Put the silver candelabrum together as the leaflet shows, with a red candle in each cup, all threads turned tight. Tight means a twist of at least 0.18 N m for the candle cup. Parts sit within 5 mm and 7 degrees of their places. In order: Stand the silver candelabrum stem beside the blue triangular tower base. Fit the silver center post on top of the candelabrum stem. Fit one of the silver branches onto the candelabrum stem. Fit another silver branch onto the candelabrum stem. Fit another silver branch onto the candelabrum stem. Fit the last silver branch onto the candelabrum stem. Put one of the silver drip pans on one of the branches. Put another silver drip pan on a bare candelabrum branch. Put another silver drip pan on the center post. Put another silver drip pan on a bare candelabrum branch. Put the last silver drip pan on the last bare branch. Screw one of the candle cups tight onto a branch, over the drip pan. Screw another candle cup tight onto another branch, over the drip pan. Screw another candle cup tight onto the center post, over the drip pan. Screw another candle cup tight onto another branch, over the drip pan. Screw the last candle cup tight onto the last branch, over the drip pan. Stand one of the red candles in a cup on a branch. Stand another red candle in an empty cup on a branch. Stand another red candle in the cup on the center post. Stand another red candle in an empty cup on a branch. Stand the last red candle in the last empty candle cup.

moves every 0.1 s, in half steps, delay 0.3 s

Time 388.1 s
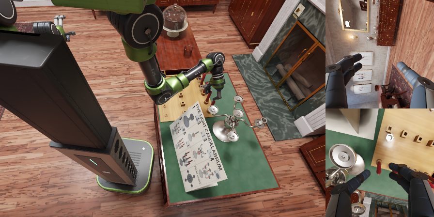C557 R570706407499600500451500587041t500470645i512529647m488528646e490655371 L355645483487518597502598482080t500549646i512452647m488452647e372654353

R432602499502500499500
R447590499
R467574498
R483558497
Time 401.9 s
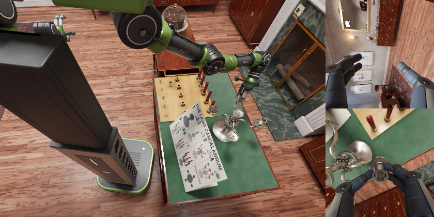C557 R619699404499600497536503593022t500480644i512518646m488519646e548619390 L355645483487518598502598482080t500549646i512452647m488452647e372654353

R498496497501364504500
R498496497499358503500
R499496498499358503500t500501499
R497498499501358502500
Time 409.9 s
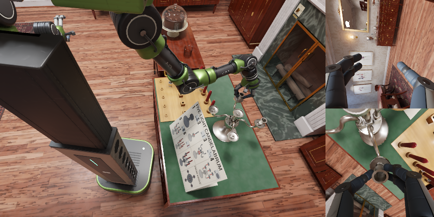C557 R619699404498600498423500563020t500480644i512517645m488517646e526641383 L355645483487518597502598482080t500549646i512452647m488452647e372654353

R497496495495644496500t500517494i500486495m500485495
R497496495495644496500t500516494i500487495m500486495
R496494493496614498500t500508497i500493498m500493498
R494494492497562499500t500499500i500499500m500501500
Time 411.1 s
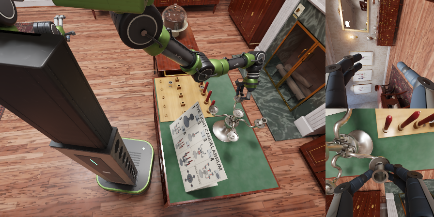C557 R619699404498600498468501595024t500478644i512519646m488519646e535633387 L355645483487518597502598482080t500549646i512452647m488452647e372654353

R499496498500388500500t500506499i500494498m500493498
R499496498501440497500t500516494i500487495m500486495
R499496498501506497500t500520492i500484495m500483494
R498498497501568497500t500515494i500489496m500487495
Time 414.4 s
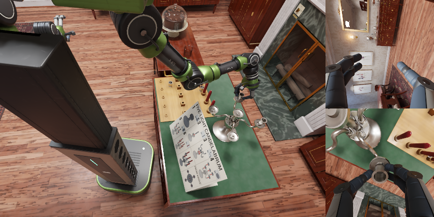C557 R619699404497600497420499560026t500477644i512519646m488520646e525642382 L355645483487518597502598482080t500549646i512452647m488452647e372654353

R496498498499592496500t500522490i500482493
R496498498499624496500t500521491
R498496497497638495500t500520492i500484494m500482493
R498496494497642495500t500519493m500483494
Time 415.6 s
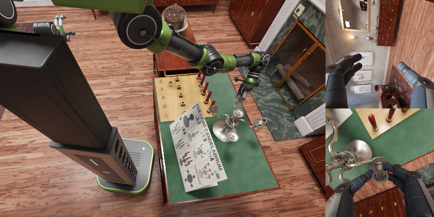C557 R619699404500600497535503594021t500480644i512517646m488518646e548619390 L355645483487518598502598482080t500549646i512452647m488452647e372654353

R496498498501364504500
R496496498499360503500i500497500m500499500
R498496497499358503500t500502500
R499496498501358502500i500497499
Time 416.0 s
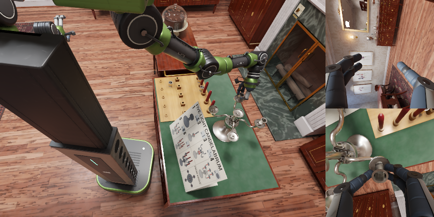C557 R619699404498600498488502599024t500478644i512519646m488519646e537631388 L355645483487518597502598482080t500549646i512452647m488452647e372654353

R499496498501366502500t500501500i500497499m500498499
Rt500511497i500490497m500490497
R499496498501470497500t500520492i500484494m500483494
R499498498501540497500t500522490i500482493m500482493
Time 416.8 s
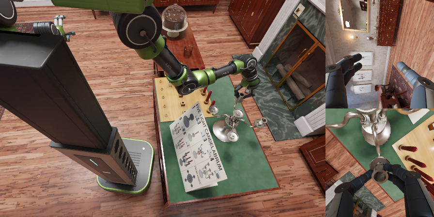C557 R619699404498600497413500550020t500480643i512516646m488517646e526641382 L355645483487518598502598482080t500549646i512452647m488452647e372654354

R497496495497642495500i500486495
R497496495495644496500t500515494i500487495m500486495
R496496493496634498500t500511497i500490497m500490497
R496494493497590499500t500504499i500497499m500496499
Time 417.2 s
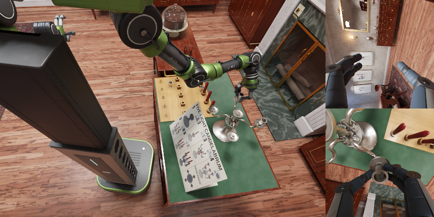C557 R618699404499600498471501596020t500480643i512516646m488517646e537631388 L355645483487518598502598482080t500549646i512452647m488452647e372654353

R496494493498532501500t500499500i500501500m500501500
R497498495499462503500
R498498497501408504500
R496498498501376504500
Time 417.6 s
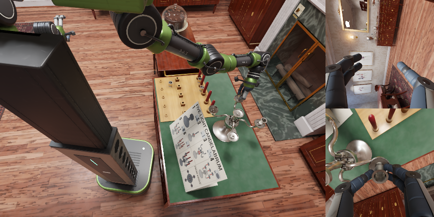C557 R619699404499600497536503593022t500479644i512517646m488518646e548618391 L355645483487518598502598482080t500549646i512452647m488452647e372654353

R495498496501364504500
R496496498499360503500
R496496498501358502500
R497496499501356502500i500497499
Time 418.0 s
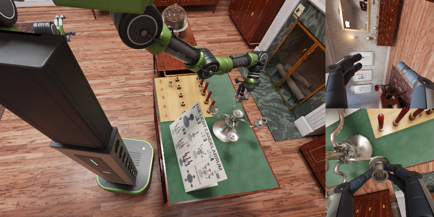C557 R619699404498600498488502599024t500478644i512519646m488518646e537631388 L355645483487518597502598482080t500549646i512452647m488452647e372654353

R499496498501366502500t500501500m500498499
R501496497502412499500t500511497i500490497m500490497
R501496497501470497500t500521492i500483494m500483494
R499498498499538496500t500524490i500481493m500481493
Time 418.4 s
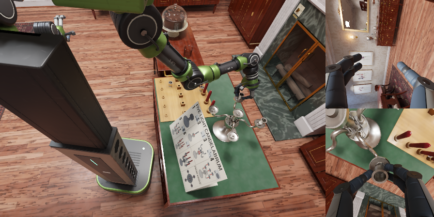C557 R618699404497600497420500560024t500478644i512518646m488518646e525641382 L355645483487518597502598482080t500549646i512452647m488452647e372654353

R497498499499590496500t500522491i500483493
R498498497499624496500t500519492i500485494m500483493
R498496497498638494500t500517493i500487495m500485494
R498496494497642495500t500515494i500488496m500486495
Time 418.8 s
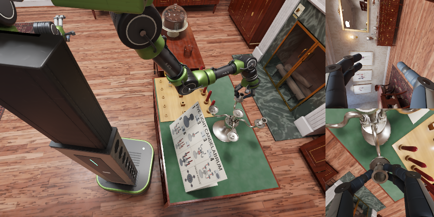C557 R619699404498600497413500549020t500480644i512516646m488517646e525641382 L355645483487518598502598482080t500549646i512452647m488452647e372654354

R497496495497642495500t500514495i500489496m500487495
R497496495495644496500
R496496493496634498500t500510497i500492497m500490497
R496494493497590499500t500503499i500497499m500497499
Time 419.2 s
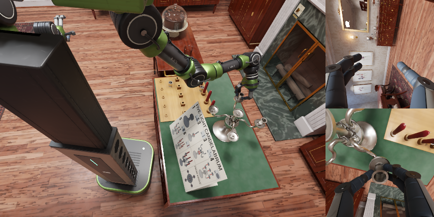C557 R618699404499600498471501596020t500480644i512516646m488517646e537631388 L355645483487518598502598482080t500549646i512452647m488452647e372654353

R496494493498530501500t500499500i500501500m500501500
R495496496499462503500t500499500
R496498498502410503500
R496498498501378504500
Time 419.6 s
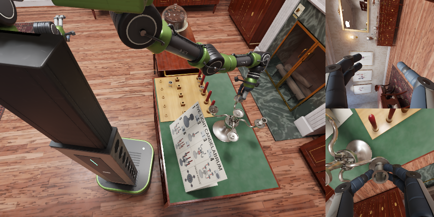C557 R619699404499600497536503593022t500479644i512518646m488518646e548618391 L355645483487518598502598482080t500549646i512452647m488452647e372654353

R496498498501364504500
R498496497499360503500
R498496497501358502500
R499496498501358502500i500498499
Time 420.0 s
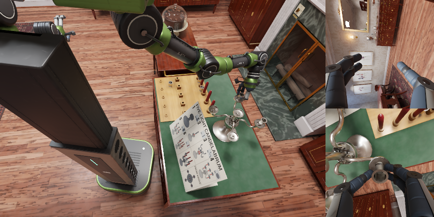C557 R619699404498600498488502599024t500478644i512519646m488519646e537631388 L355645483487518597502598482080t500549646i512452647m488452647e372654353

R499496498501366502500t500501500i500497499m500498499
Rt500512497i500490497m500490497
R499498498501470497500t500521491i500484494m500483493
R499498498499540496500t500523490i500482493m500481493
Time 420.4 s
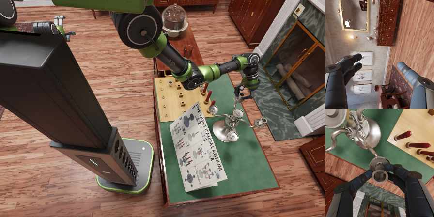C557 R619699404497600497420499560024t500477644i512518646m488519646e525641382 L355645483487518597502598482080t500549646i512452647m488452647e372654353

R498498497499592496500t500521491i500483494
R498496497499624496500t500519493i500484495m500483494
R498496497498636494500t500518493i500485495m500484494
R497496495497640495500t500516494i500486495m500485495
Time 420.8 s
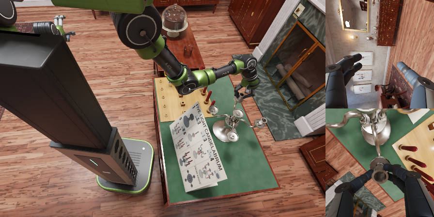C557 R619699404498600497413500550019t500480643i512516645m488517645e525641382 L355645483487518598502598482080t500549646i512452647m488452647e372654354

R497496495497642495500t500515494i500488495m500486495
R497496495495644496500t500514496i500489496m500487496
R496496493495636496500t500513496m500488496
R494494492494598499500t500512496i500490497
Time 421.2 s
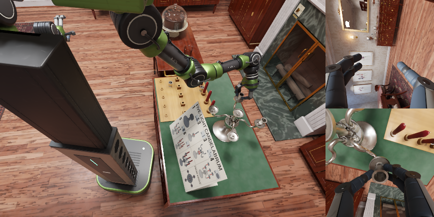C557 R618699404499600498471501596020t500480643i512516646m488517646e537631388 L355645483487518598502598482080t500549646i512452647m488452647e372654353

R494496492497556499500t500512496i500491497m500489496
Rt500510496m500490496
R494498494501508502500t500510497i500492497m500490497
Rt500509497m500491497
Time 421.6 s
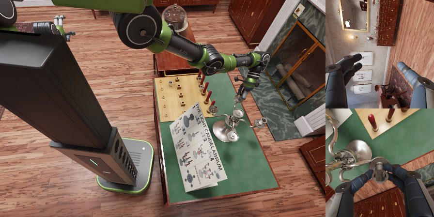C557 R619699404500600497538503592020t500480644i512516646m488517646e549617391 L355645483487518598502598482080t500549646i512452647m488452647e372654353

hold
hold
R495498496500490500500t500505499i500496499m500495499
R495500496501474502500t500500501i500499500m500499500
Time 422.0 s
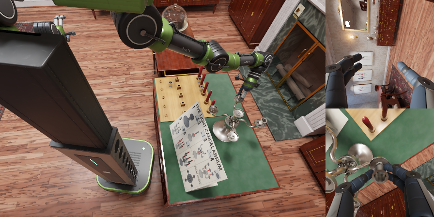C557 R618699404499600497544503590020t500480644i512517646m488518646e550616391 L355645483487518597502598482080t500549646i512452647m488452647e372654353

R496500498501438502500t500499500i500501500m500501500
R498500497501402504500m500501500
R496500498501374504500t500499499
R496498498501362504500
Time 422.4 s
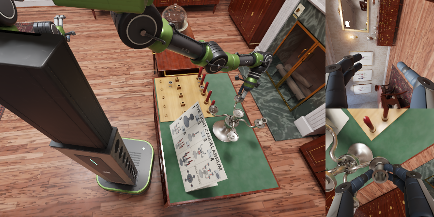C557 R619699404499600497536503593023t500479645i512518646m488518647e547620390 L355645483487518597502598482080t500549646i512452647m488452647e372654353

R496496498499358503500
R498496497499358503500
R499496498501358502500t500501500
R499496498501366502500t500497502i500501501
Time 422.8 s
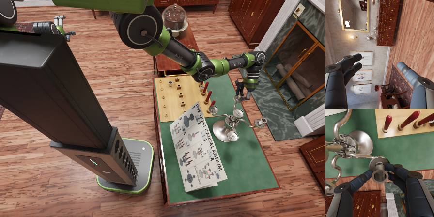C557 R619699404498600498469501595025t500478644i512519646m488519647e534634387 L355645483487518597502598482080t500549646i512452647m488452647e372654353

Rt500507498i500493498m500492497
R501496497501470497500t500518494i500485495m500484494
R499498498499540496500t500525489i500480492m500479492
R498498497499592496500t500521491i500484493m500482493
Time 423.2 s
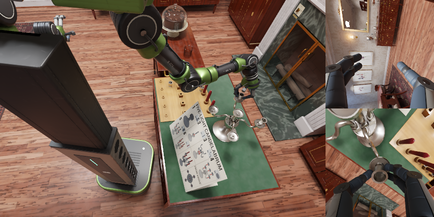C557 R618699404497600497411499545026t500476645i512519646m488519647e524643381 L355645483487518597502598482080t500549646i512452647m488452647e372654353

R498498497498624494500t500519493i500485495m500483494
R498496497498636494500t500516494i500487495m500485495
R497496495497640495500t500515495i500488496m500486495
R497496495497642495500t500514495i500489496
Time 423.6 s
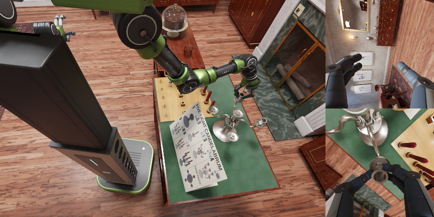C557 R618699404498600497423500564019t500480644i512516645m488516646e528639384 L355645483487518597502598482080t500549646i512452647m488452647e372654354

R496496493495644496500t500513496m500487496
R496496493496634498500t500509497i500492497m500491497
R494494492497590499500t500503499i500497499m500497499
R494494492498532501500t500499500i500501500m500501500
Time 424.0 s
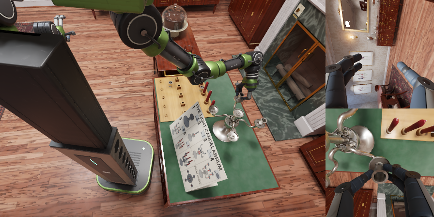C557 R619699404499600498491502600020t500480644i512516646m488517646e541627389 L355645483487518598502598482080t500549646i512452647m488452647e372654353

R495496496499464503500t500498500i500502500m500502500
R496498498501414504500t500498500i500502500m500502500
R496498498501382504500t500498500
R495498496501376504500t500499500
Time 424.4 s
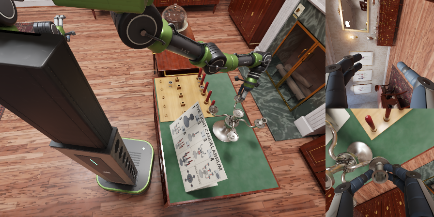C557 R619699404499600497535503594023t500478644i512518646m488519646e547620390 L355645483487518598502598482080t500549646i512452647m488452647e372654353

R497496495498408501500
Rt500503500
R498498497499480498500
Rt500502500
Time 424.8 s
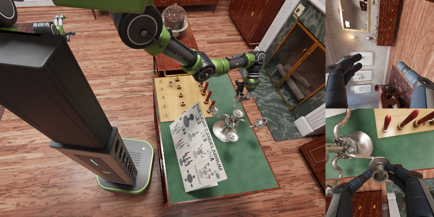C557 R618699404498600497474502597027t500476644i512520646m488520646e535633387 L355645483487518597502598482080t500549646i512452647m488452647e372654353

hold
Ri500498499m500499499
R499496498501502502500t500499501i500499500m500498500
R499496498502504503500t500504500i500496499m500495499
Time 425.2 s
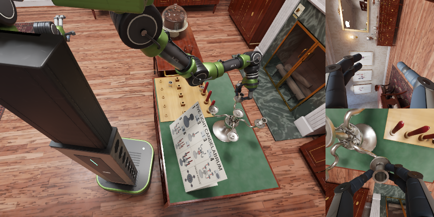C557 R619699403499600496460503592025t500479644i512520646m488521647e533635387 L355645483487518597502598482080t500549646i512452647m488452647e372654353

Rt500511496i500490497m500489497
Rt500512496i500490497
R499496498502516499500t500514494i500488496m500487495
R499496498499540498500i500487496m500487495
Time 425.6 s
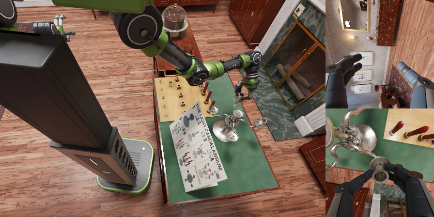C557 R619699404498600497461502592023t500480644i512519646m488519646e534634387 L355645483487518598502598482080t500549646i512452647m488452647e372654353

R499496498499564498500t500516494i500486495m500485495
R498496497499580498500
R498496497499570498500
R498494497497546499500t500518493i500485495m500484494
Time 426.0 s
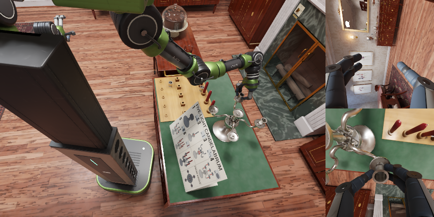C557 R619699404498600498474502596020t500481644i512518646m488518646e538631388 L355645483487518598502598482080t500549646i512452647m488452647e372654353

Rt500520491i500483494m500482493
Rt500519492i500484494m500483493
R496496498t500515494i500487495m500486495
hold
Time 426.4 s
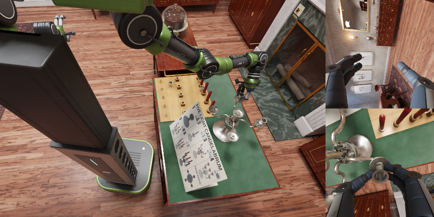C557 R619699404498600498509503600020t500481644i512517646m488518646e544624390 L355645483487518598502598482080t500549646i512452647m488452647e372654353

Rt500512496i500490497m500490497
R496496498500492500500t500504499i500497499m500496499
R497496499502476499500t500499500i500501500m500501500
R497498499503442501500t500498500i500502500m500502500
R499498498503412501500t500498500i500502500m500502500
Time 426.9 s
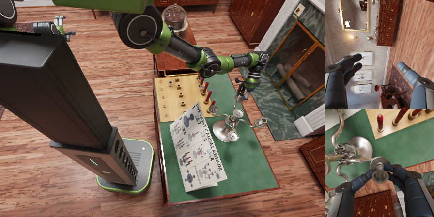C557 R619699403497600497510503599020t500480644i512517646m488518646e544624390 L355645483487518597502598482080t500549646i512452647m488452647e372654353

R498498497501422502500
hold
Ri500502500m500502500
Rt500501500
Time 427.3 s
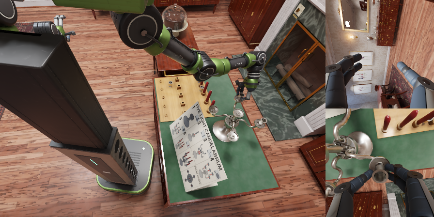C557 R619699404497600498477501597026t500477644i512520646m488520646e537632387 L355645483487518597502598482080t500549646i512452647m488452647e372654353

hold
Rt500499500i500501500m500501500
Rt500499501i500499500m500498500
R499496498t500505499i500494499m500494498
